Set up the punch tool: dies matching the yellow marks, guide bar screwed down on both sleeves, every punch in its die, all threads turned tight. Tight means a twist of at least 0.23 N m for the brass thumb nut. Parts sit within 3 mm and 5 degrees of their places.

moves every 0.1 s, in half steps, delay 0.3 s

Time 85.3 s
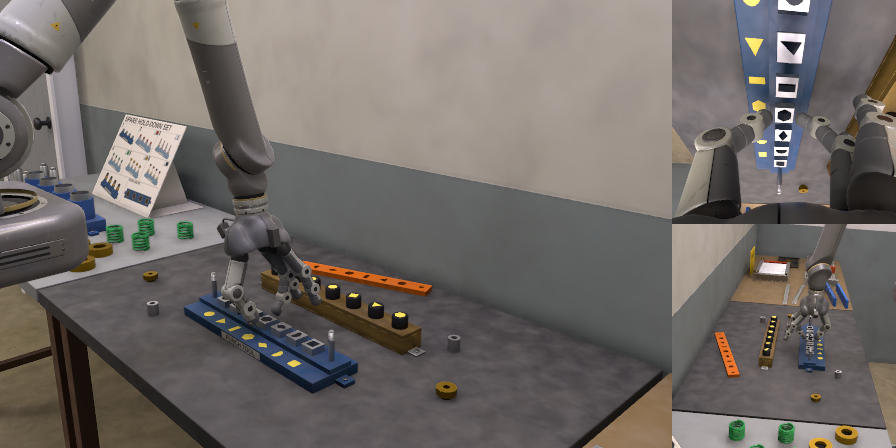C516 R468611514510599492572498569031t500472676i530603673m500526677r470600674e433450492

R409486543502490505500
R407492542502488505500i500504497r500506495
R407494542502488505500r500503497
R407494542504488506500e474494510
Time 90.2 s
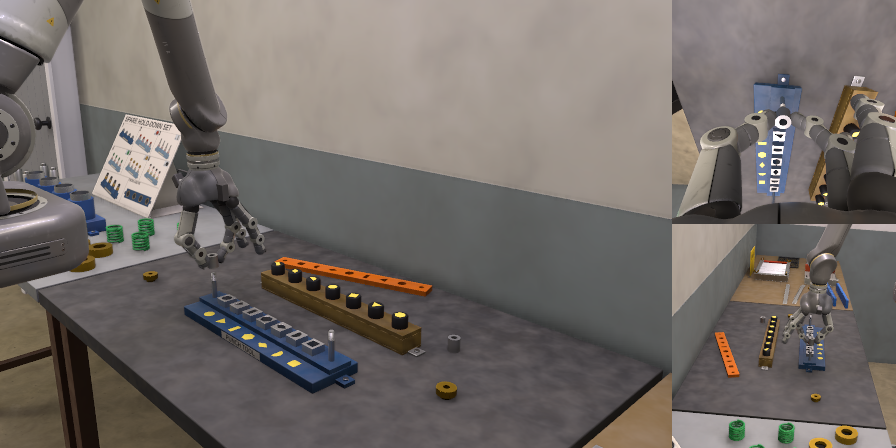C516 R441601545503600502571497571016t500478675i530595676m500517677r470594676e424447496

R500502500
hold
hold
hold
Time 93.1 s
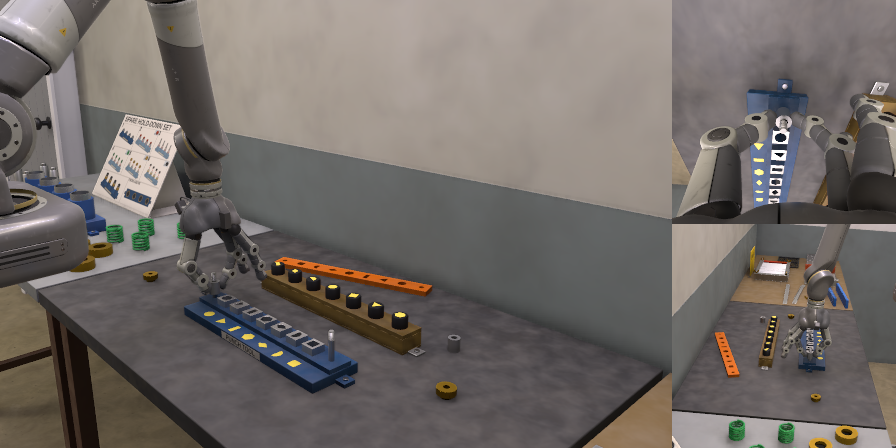C516 R441616545502600500571499571016t500479675i530595676m500518678r470594676e428456507

Rt500496500m500503500
hold
hold
R501494498i500514492m500503500r500514493
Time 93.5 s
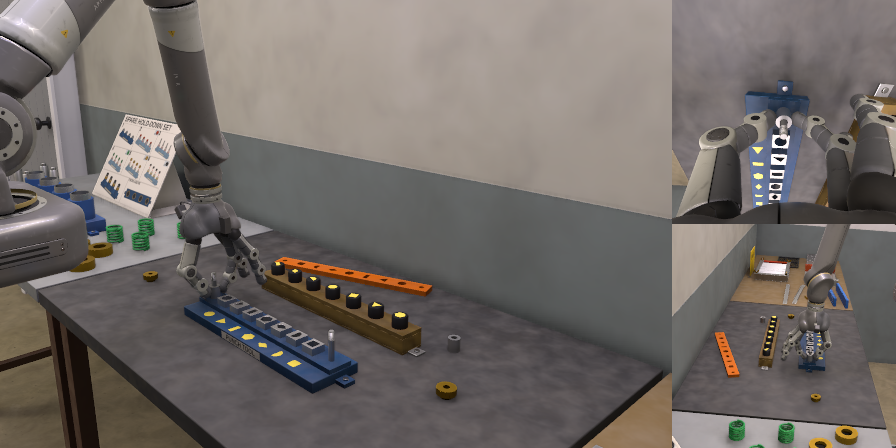C516 R441616545503600500571498571021t500476675i530595676m500521678r470594676e428456508

R501484498i500519489r500517491
R505460498t500499501i500520488r500517490
R516436494t500495501i500518488m500505500r500516489
R538430484t500492501i500512491m500508500r500514490
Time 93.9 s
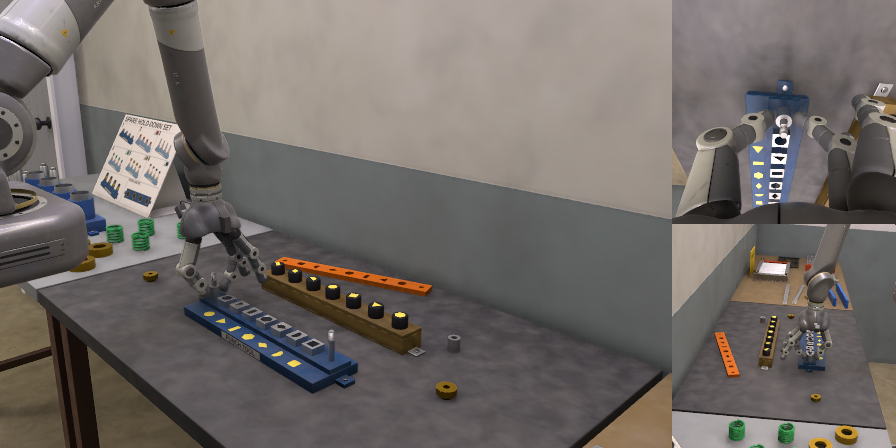C516 R441615545503600500571498571025t500475675i530605671m500523678r470604671e428455507

R562438475499502502500i500508493r500511492e520474430
R581462470r500506495
R593484467499500502500i500502498
R596500466
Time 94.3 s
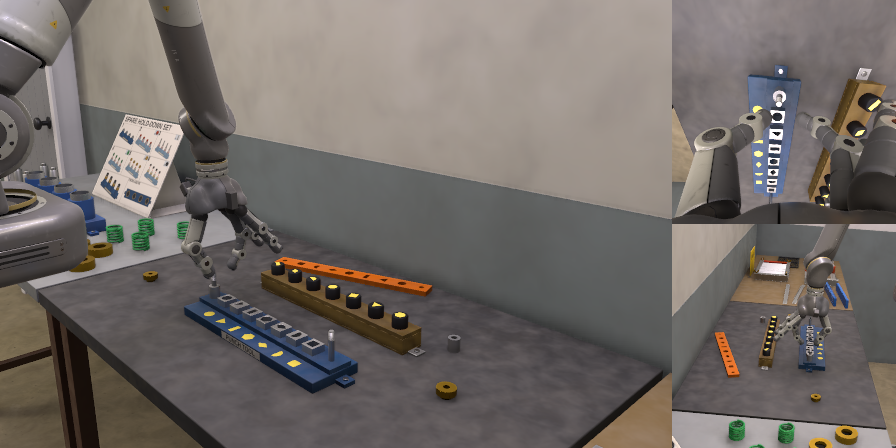C516 R449601542503600500571498571038t500469676i530622659m500530678r470622659e428447493

R597508464i500501499r500502498
R596512462
R595510463r500503497
R594510465500500500500
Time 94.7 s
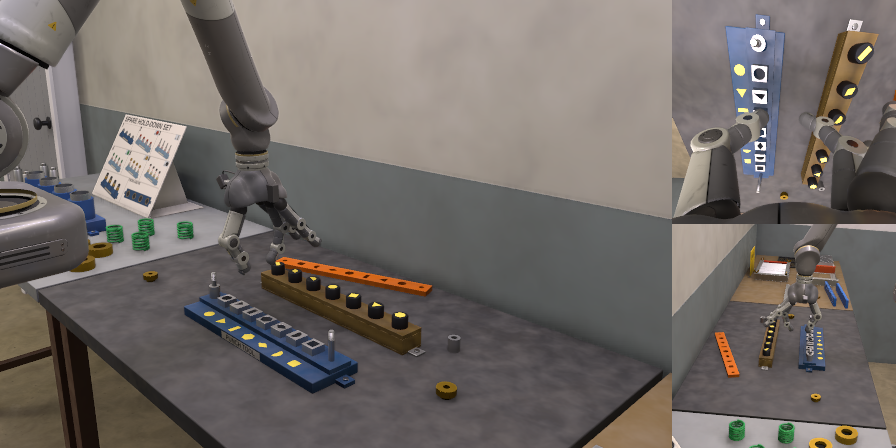C516 R470599534502600500571499571042t500467676i530624657m500531678r470622659e438450486

R597510464
R597510464
R595510463
R595510463
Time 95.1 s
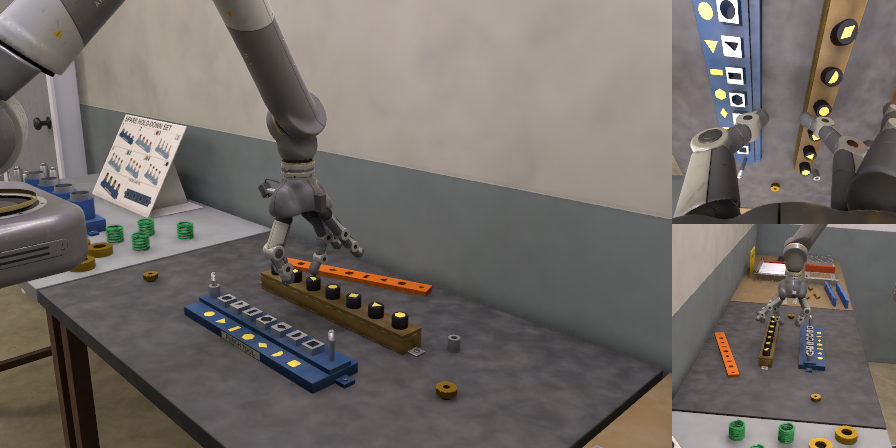C516 R494602525501600500571500571042t500467676i530624657m500532678r470622659e448456480

R595510463500502500500
R595510463
R595510463e542546475
R594510465e542550475
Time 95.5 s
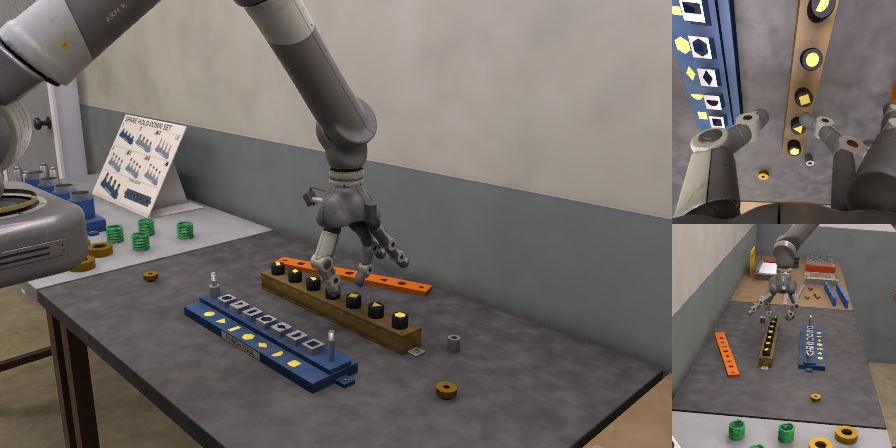C516 R512604518500600500571500570042t500467676i530624657m500532678r470622659e458464475

R594512465
R594514465
R592518466500500500500
R582526469
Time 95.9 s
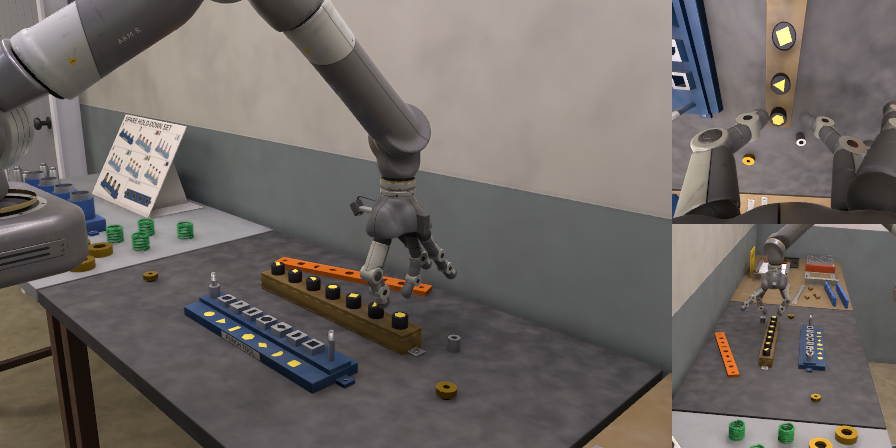C516 R536607509500600500571500570042t500467676i530624657m500532678r470622659e467476470

R566532475
R540530485
R516524494
R503514499
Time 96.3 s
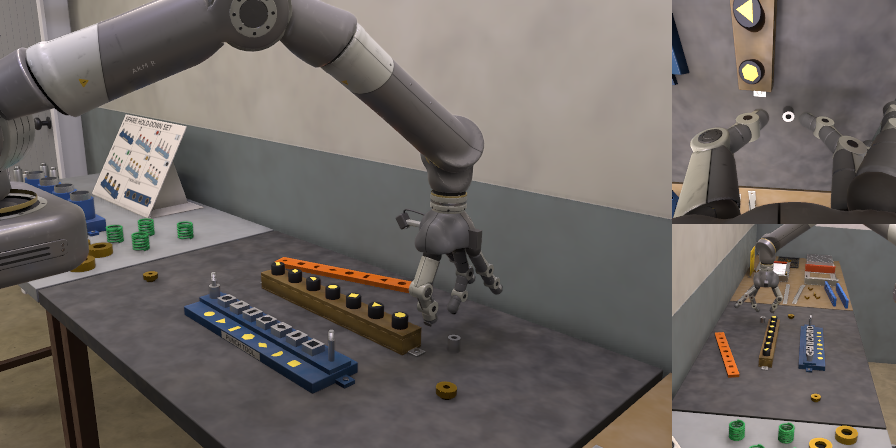C516 R551612503499600500571501570042t500467676i530624657m500532678r470622659e475491469

R501506503
R499502502
hold
hold
